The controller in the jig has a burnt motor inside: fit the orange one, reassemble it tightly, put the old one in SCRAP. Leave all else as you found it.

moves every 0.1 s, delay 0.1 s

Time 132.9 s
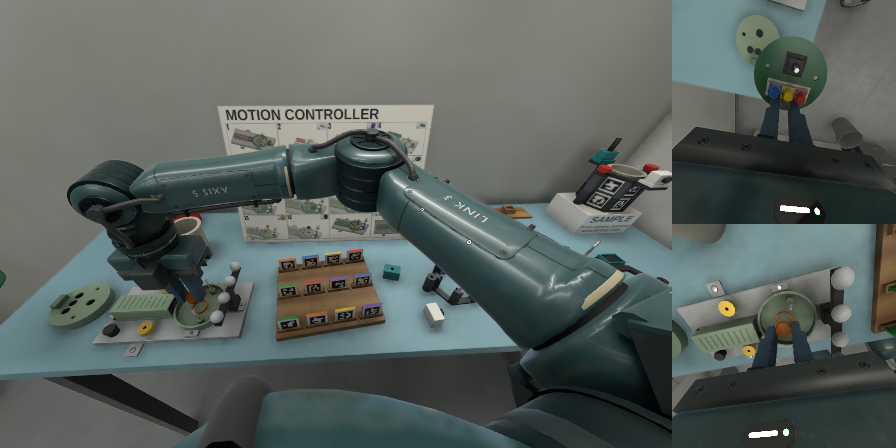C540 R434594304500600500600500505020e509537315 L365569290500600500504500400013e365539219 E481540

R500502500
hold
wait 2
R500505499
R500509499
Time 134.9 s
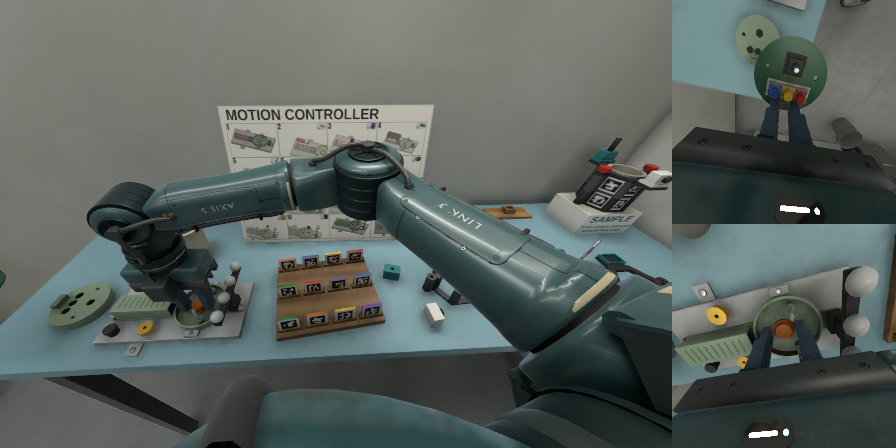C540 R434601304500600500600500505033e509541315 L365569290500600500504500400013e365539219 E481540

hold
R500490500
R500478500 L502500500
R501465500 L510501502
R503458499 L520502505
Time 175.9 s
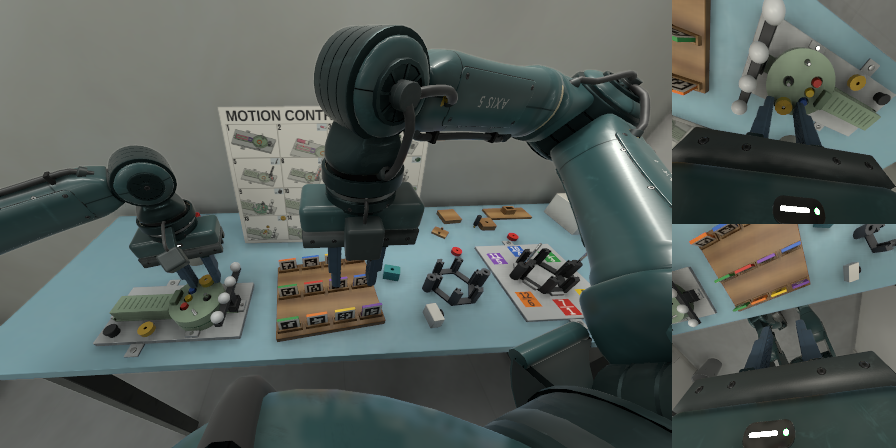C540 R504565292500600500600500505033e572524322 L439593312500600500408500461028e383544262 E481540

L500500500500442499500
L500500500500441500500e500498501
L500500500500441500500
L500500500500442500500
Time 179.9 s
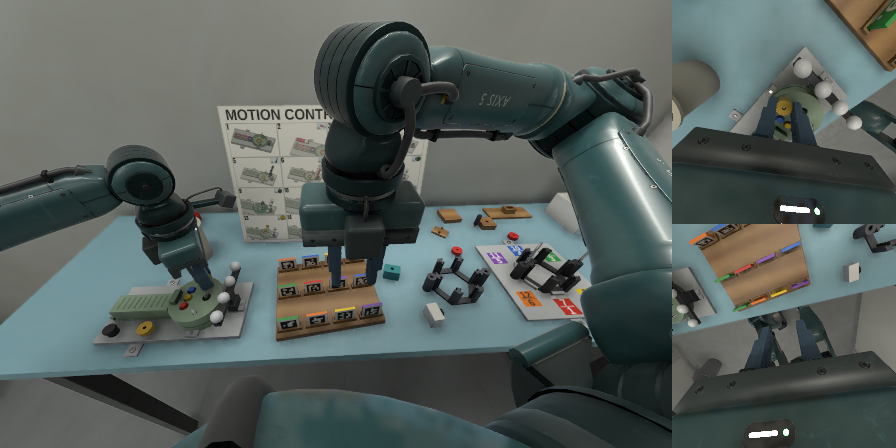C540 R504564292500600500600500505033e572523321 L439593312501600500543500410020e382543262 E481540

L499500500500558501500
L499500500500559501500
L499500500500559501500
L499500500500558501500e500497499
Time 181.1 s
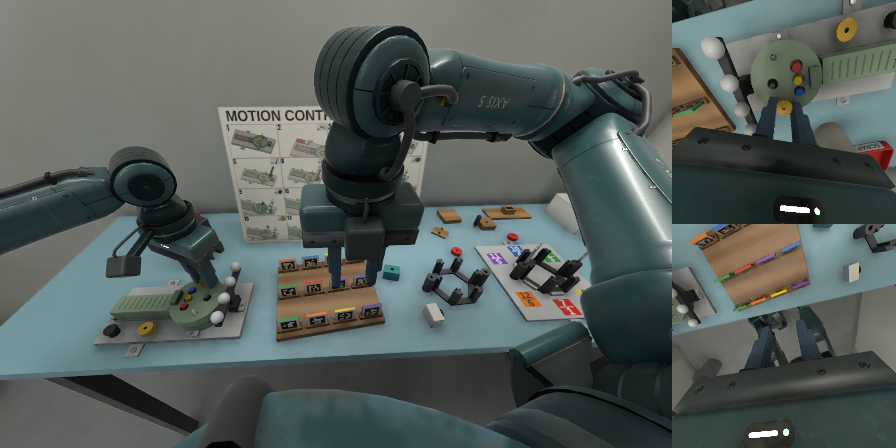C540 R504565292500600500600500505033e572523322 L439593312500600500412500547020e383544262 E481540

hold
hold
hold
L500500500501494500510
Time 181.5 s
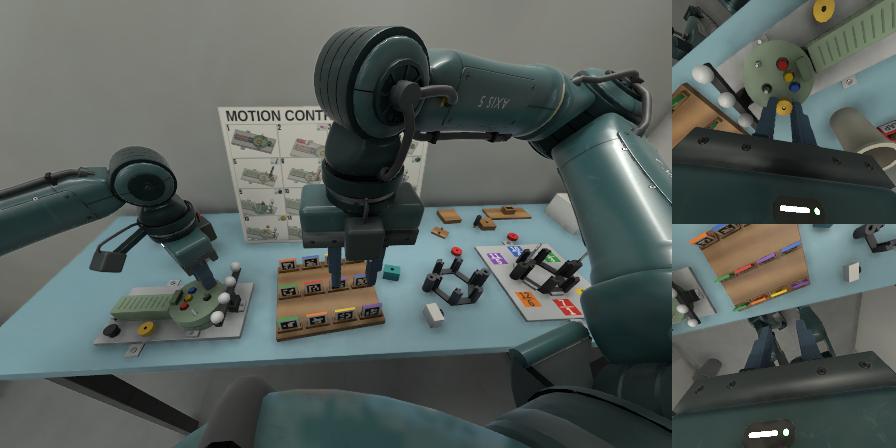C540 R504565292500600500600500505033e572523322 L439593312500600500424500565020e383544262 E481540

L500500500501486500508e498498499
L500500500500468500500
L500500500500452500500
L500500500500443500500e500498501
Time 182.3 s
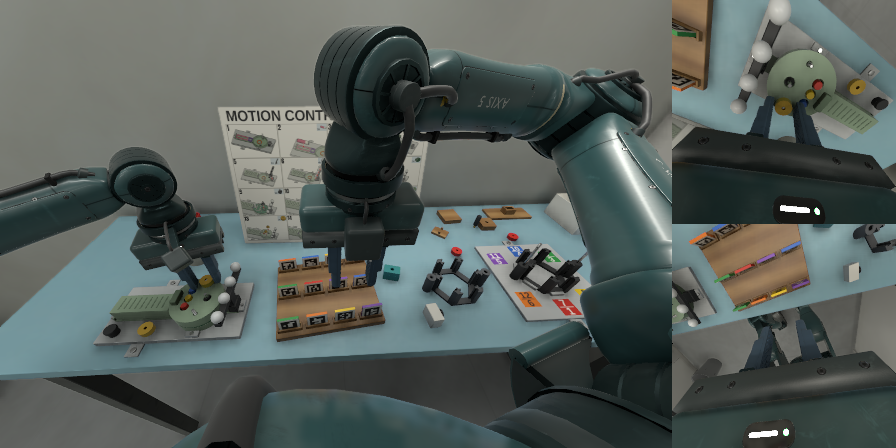C540 R504565292500600500600500505033e572523322 L439594312500600500410500457028e383544262 E481540

L500500500500442500500
L500500500500442500500e499499500
L500500500500442500500
L500500500501441500500
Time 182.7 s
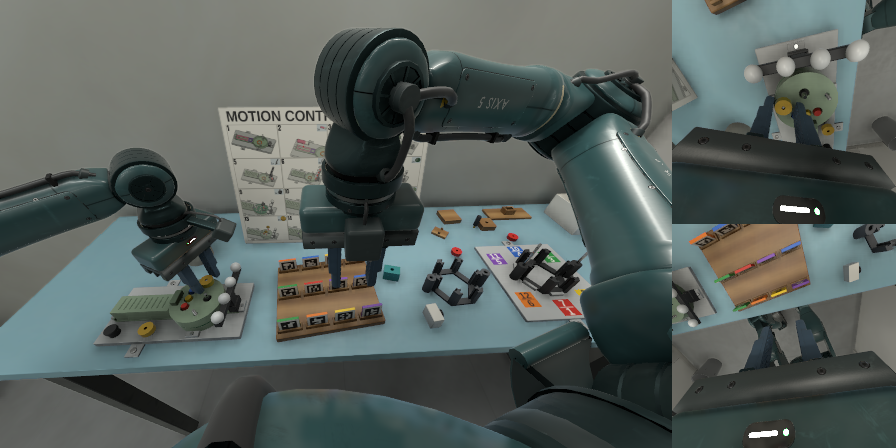C540 R504565292500600500600500505033e573524322 L439594312500600500471500404028e383544262 E481540

Re500500499 L500500500501441500500e500498500
L500500500500442500500
L500499500500442499500
L500500500500441499500
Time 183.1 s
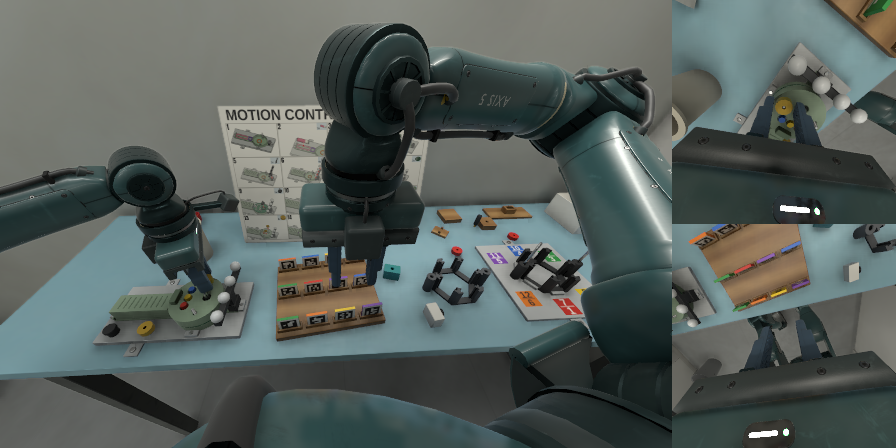C540 R504564292500600500600500505033e573523321 L439593312500600500552500415028e383542262 E481540

L500500500500441500500e500498500
L500500500500442500500
L500500501500442500500
L500501500500442500500e500499500
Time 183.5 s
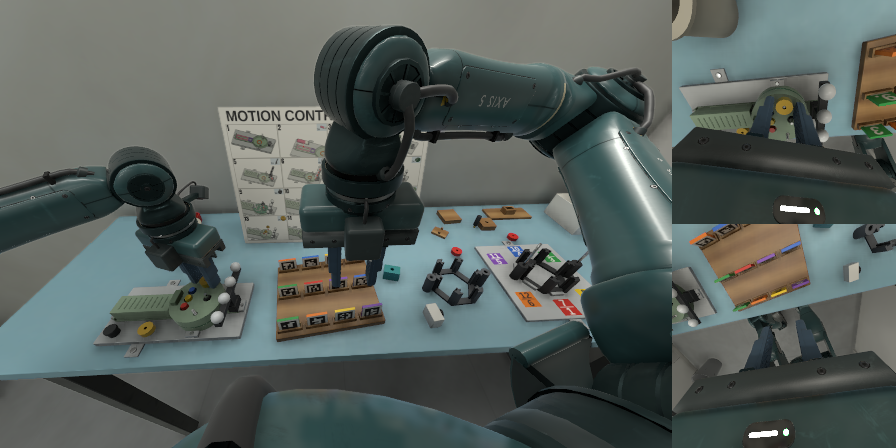C540 R504565292500600500600500505033e573523321 L439593312500600500598500482028e382543262 E481540

Re499504501 L500500500500441500500
L500500500500441500500
L500500500500445499500e499499499
L500500500501465499500
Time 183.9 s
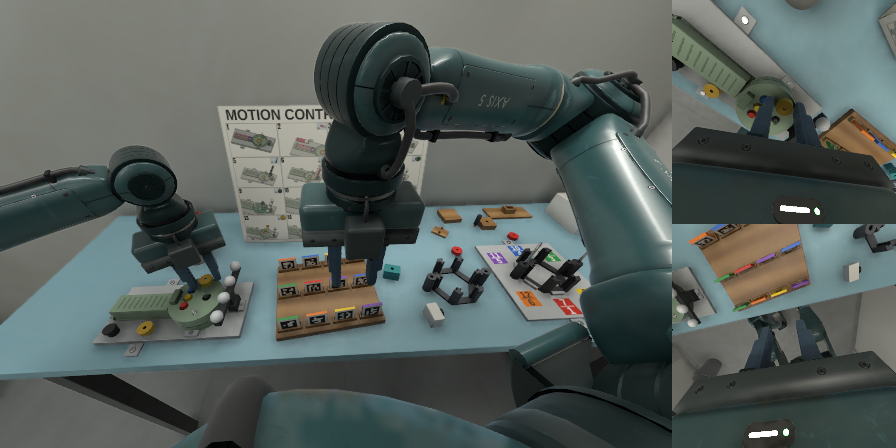C540 R504564292500600500600500505033e572524322 L439593312500600500579501561028e383542262 E481540

hold
L500501500500498500500
hold
L500499500500500500484
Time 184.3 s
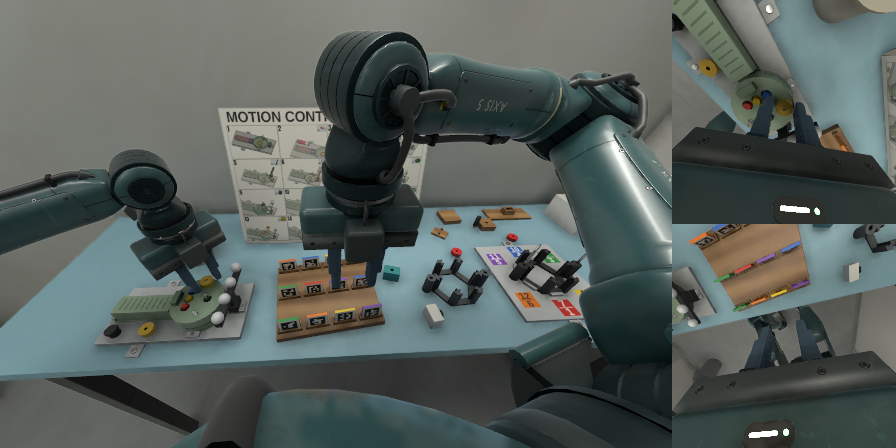C540 R504565292500600500600500505033e572524322 L439594312500600500565500576028e382543262 E481540

hold
L500500500
hold
L500500499500504501500
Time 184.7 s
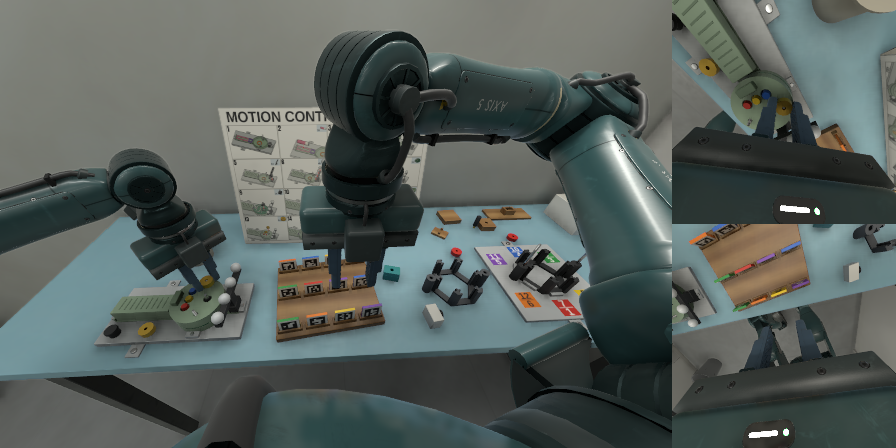C540 R504565292500600500600500505033e572524322 L439594312500600500565499576020e382543262 E481540

L500500499499523501500
L500500499499544501500
L500500499499554500500
L500500499499556500500e501498500
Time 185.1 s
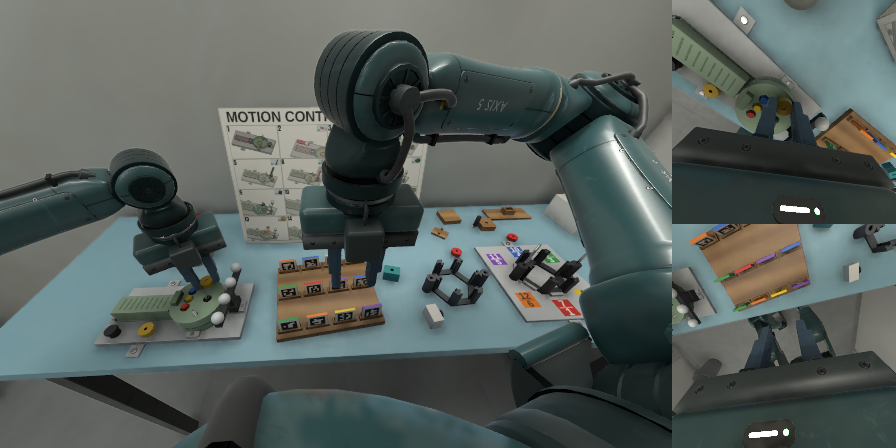C540 R504565292500600500600500505033e572524322 L439594312500600500590500544020e383543262 E481540

L500500499500557501500
L500500499500557501500
L500500499499557501500
L500500499499557501500
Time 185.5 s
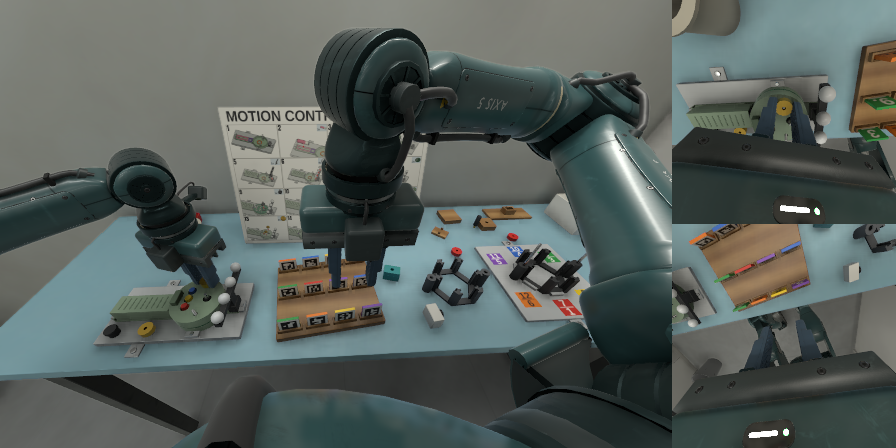C540 R504565292500600500600500505033e572524322 L439594312500600501594500466020e382543262 E481540

L500500499500557501500e501498500
L500500499500557501500
L500500499500557501500
L500500499500557501500
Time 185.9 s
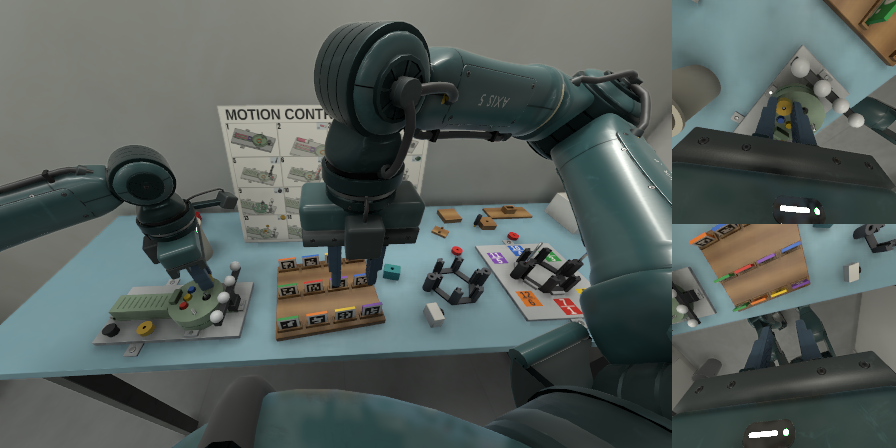C540 R504564292500600500600500505033e572524322 L439593312500600500540500408020e383542262 E481540

L500500499500557501500e500499500
L500500499500553501500
L500500499500535500500
hold
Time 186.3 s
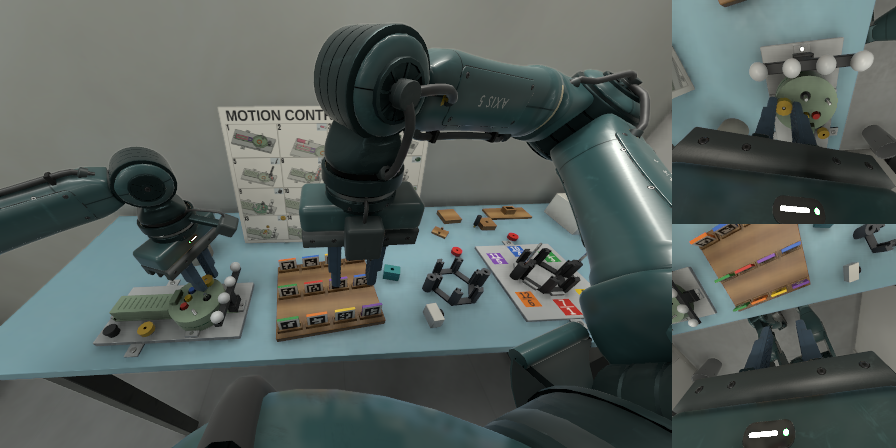C540 R504565292500600500600500505033e572524322 L439593312500600500465500406020e383543262 E481540

hold
hold
L500500500500505500500
L500500500500512500500
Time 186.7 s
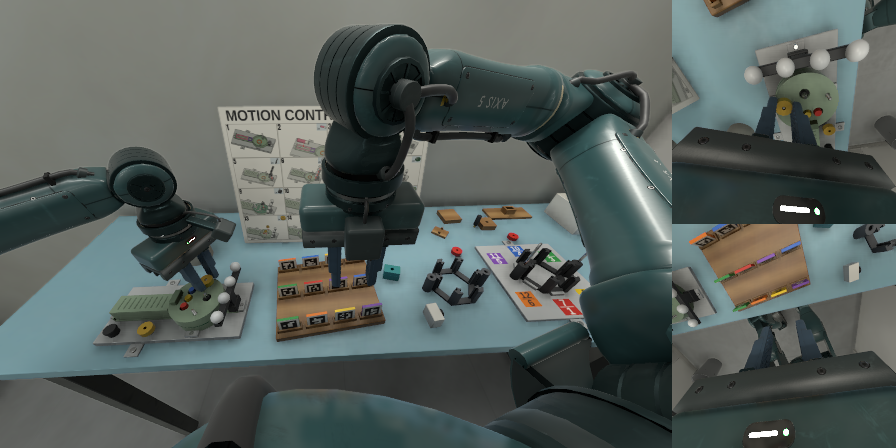C540 R504565292500600500600500505033e572524322 L439593312500600500459500409020e383543262 E481540

L500500500499530500500
L500500500499547500500
L500499500500557501500e500499501
L500499500500557501500
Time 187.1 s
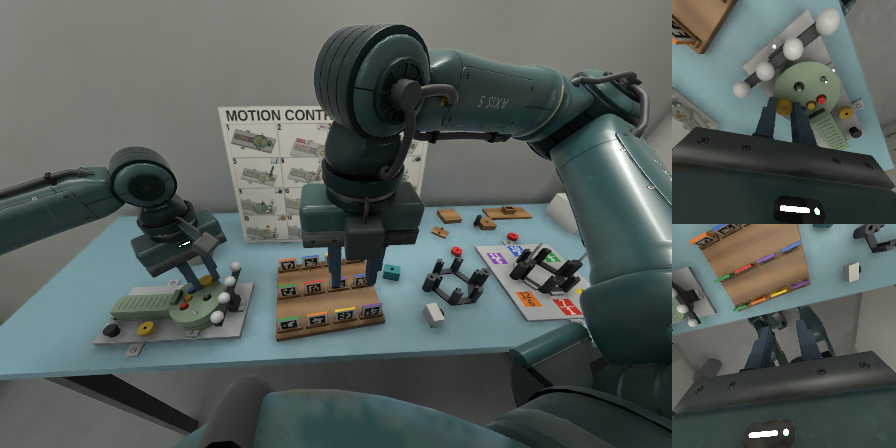C540 R504565292500600500600500505033e572524322 L439593312500600500421500439020e383544262 E481540

L500499500500551500500
L501499500500542500500e501499502
L501499501500533500500
L501499501500525500500
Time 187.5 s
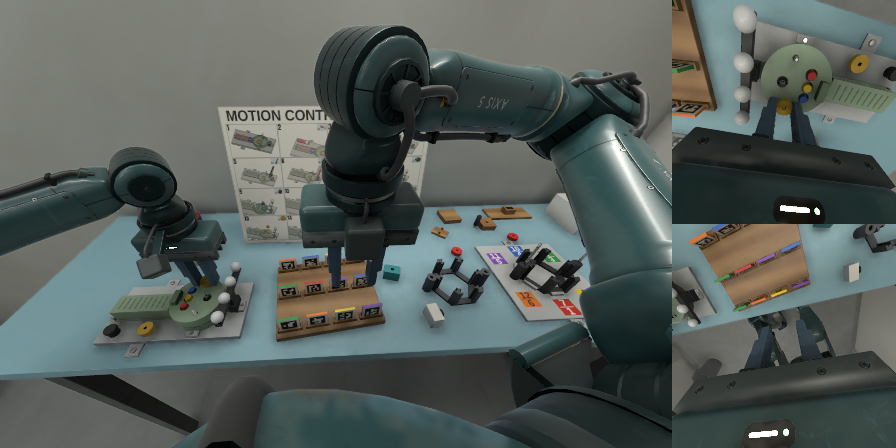C540 R504565292500600500600500505033e572524322 L439593312500600500400500503020e383544262 E481540

L501499501500514500500
hold
hold
hold
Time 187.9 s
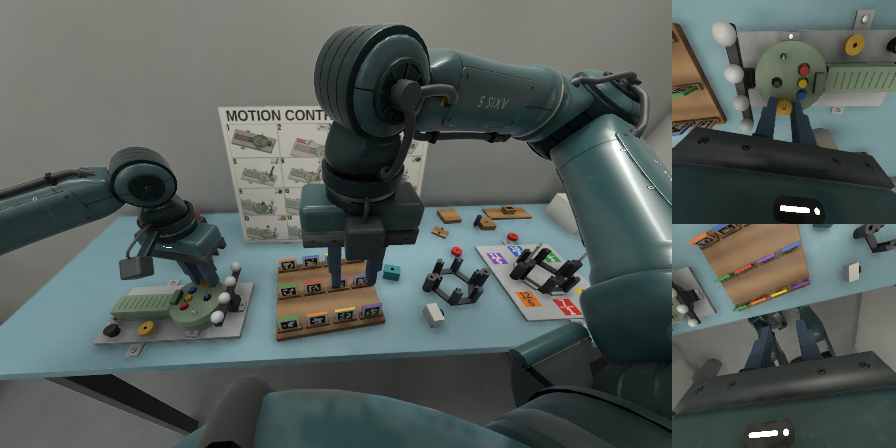C540 R504565292500600500600500505033e572524322 L439593312500600500402500520020e383544262 E481540

L501499501500503500500
L501499501500515500500
L501499501500528500500
L501499500500535500500e500498501
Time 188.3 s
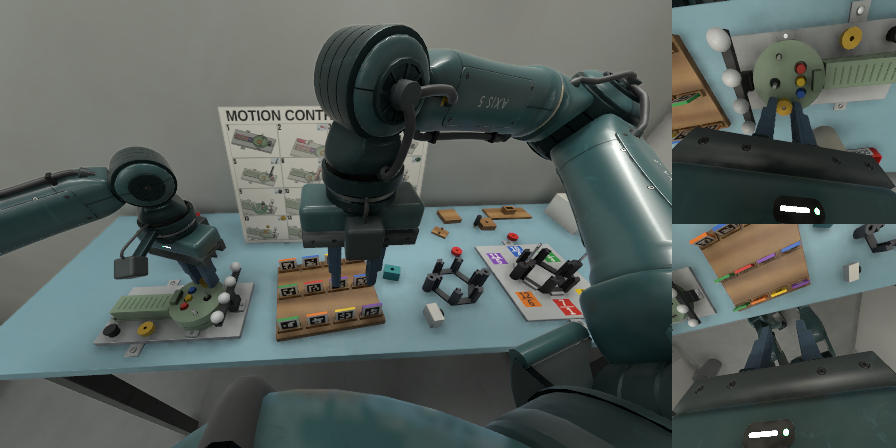C540 R504565292500600500600500505033e572524322 L439593312500600500406500533020e383544262 E481540

L501499500500534500500
L501499500500523500500
hold
hold
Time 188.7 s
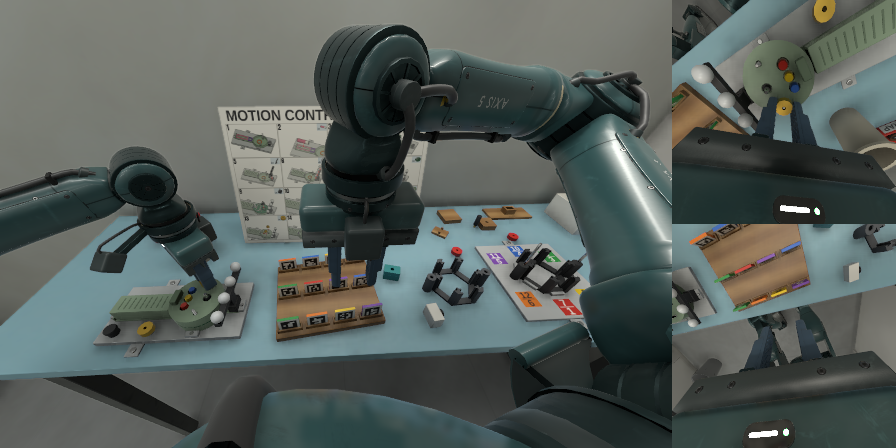C540 R504565292500600500600500505033e572524322 L439593312500600500424500565020e383544262 E481540

hold
L501499500500502500510
L501499500500502500508
hold
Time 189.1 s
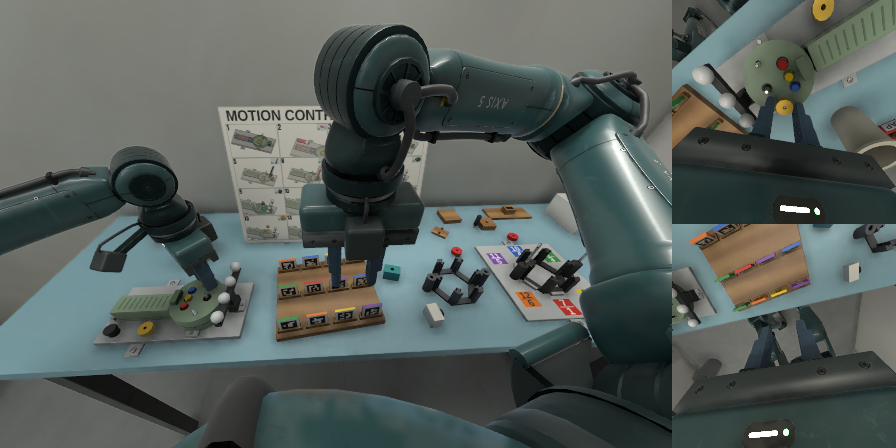C540 R504565292500600500600500505033e572524322 L439593312500600500425500566029e383544262 E481540

hold
L499500500500488500500
L499500500500467500500
L499500500500451500500e499499500
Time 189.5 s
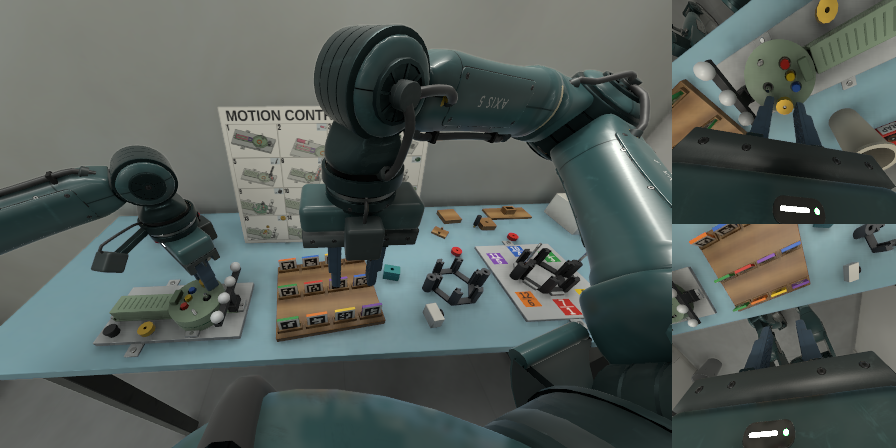C540 R504565292500600500600500505033e572524322 L439593312500600500418500557028e383544262 E481540

L500501500500446500500
L500500500501445500500
L500500500501445500500e500499501
L500500500500445500500
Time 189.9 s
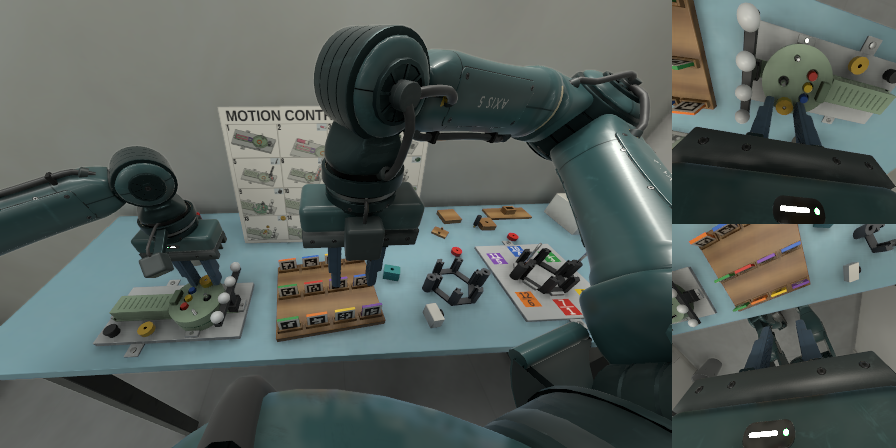C540 R504565292500600500600500505033e572524322 L439593312500600500401500484028e383544262 E481540

L500500500500445500500
L500500500500445500500e500499501
L500500500500445500500
L500500500500445499500e500498501
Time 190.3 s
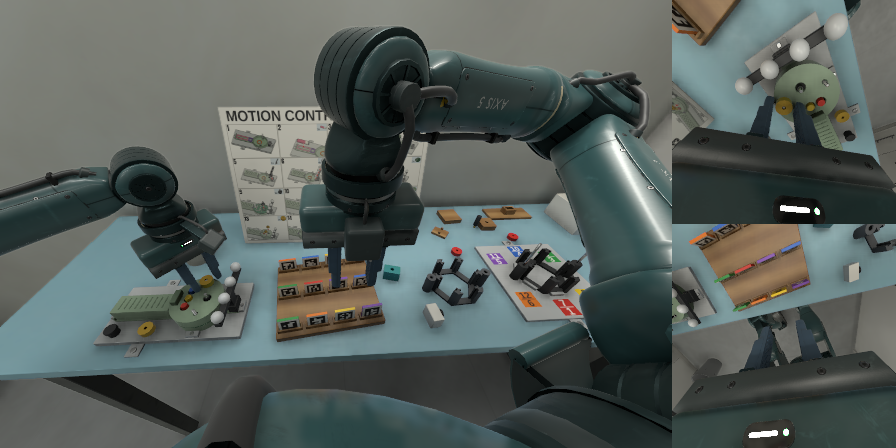C540 R504565292500600500600500505033e572524322 L439594312500600500441500419028e383544262 E481540

L500500500500445499500
L500500500500445500500
Re500500499 L500500500500445500500e500498500
L500500500500446500500
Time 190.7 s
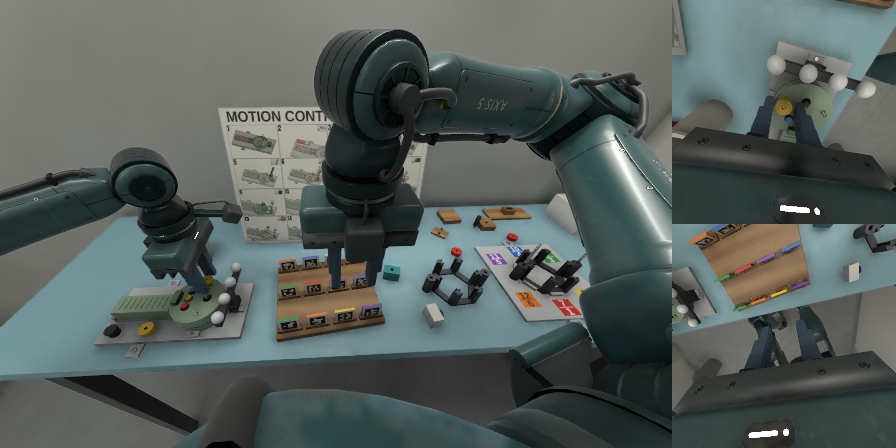C540 R504565292500600500600500505033e572524322 L439594312500600500516500401028e383544262 E481540

L500500500500445500500
L500500500500457500500
L500500500500477500500
L500500500
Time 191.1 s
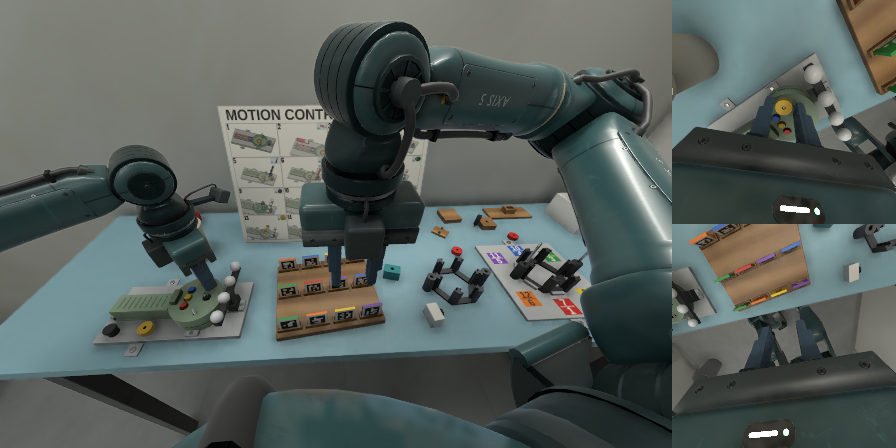C540 R504564292500600500600500505033e572523322 L439593312500600500574500432028e383543262 E481540

hold
hold
L500500500500500500484
hold
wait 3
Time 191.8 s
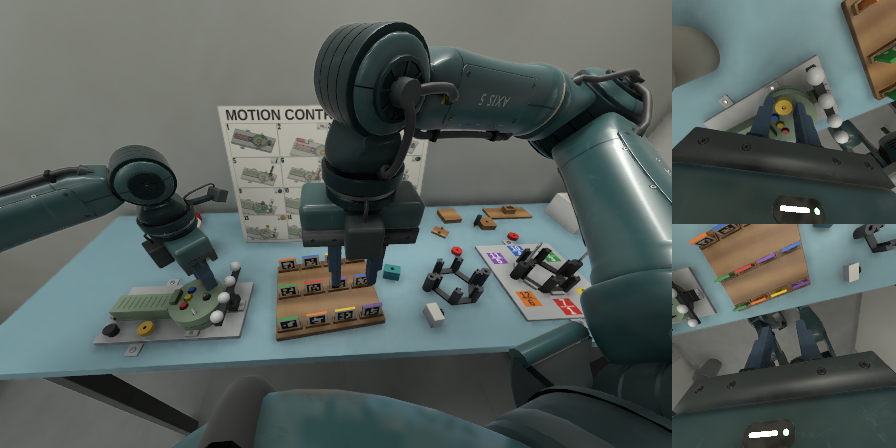C540 R504564292500600500600500505033e572523322 L439593312500600500575500434028e383543262 E481540

hold
hold
hold
L500500500500507500500
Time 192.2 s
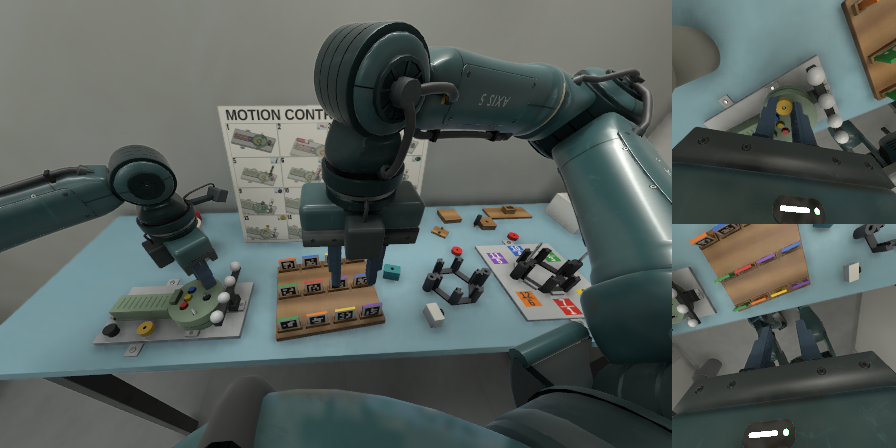C540 R504564292500600500600500505033e572523322 L439593312500600500575500434020e383543262 E481540

L500500500500518500500
L500500500500521500500
L500500500500513500500
Le500497500
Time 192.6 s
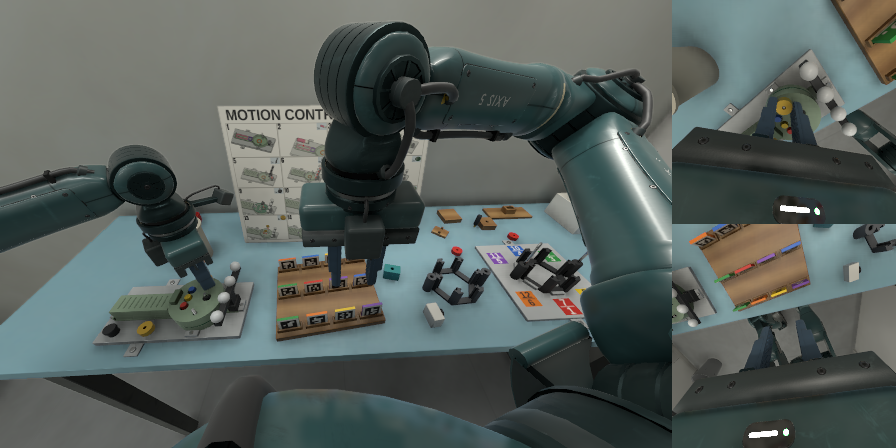C540 R504564292500600500600500505033e572523322 L439593312500600500562500421020e383543262 E481540

hold
hold
hold
hold
L500500500500504500500
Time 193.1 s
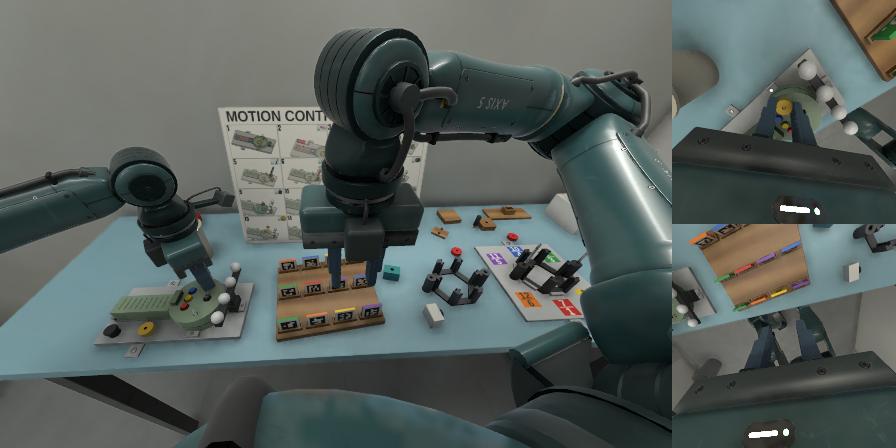C540 R504565292500600500600500505033e572524322 L439594312500600500561500421020e383543262 E481540

L500500500500516500500
L500500500500530500500
L500500500500537500500
L500500500500536500500
